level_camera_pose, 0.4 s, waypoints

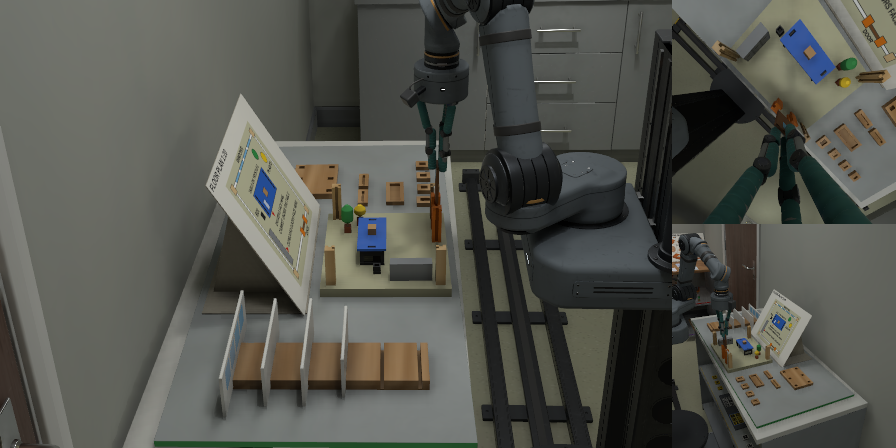R 171 772 1624, 0 100 0, -100 0 4, 10. Base. Camera 958, -2 48 87, 100 4 0
R543693656500600500400500504010 B500500500

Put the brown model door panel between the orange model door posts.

R543696656500600500400500504000 B500499500
